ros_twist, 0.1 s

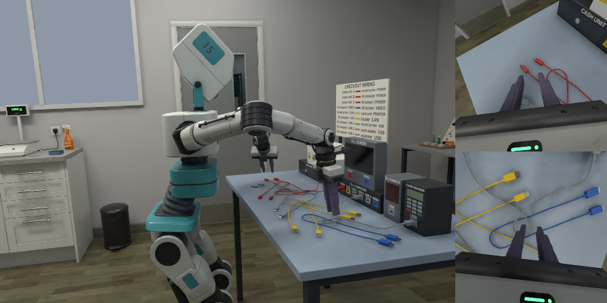R 543 -272 59, 15 2 -99, 17 -99 1, 26. L 394 326 80, 19 62 -76, 96 -29 0, 35. Base. Camera 192 -1325 444, -1 99 -15, 100 0 -5

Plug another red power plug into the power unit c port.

right_twist: {linear: {x: 0.000, y: 0.000, z: 0.000}, angular: {x: 0.00, y: 0.00, z: 0.00}}
right_gripper: {position: 0.026}
left_twist: {linear: {x: -0.008, y: 0.029, z: -0.090}, angular: {x: 0.25, y: -0.04, z: 0.57}}
left_gripper: {position: 0.035}
cmd_vel: {linear: {x: 0.000, y: 0.000}, angular: {z: 0.00}}
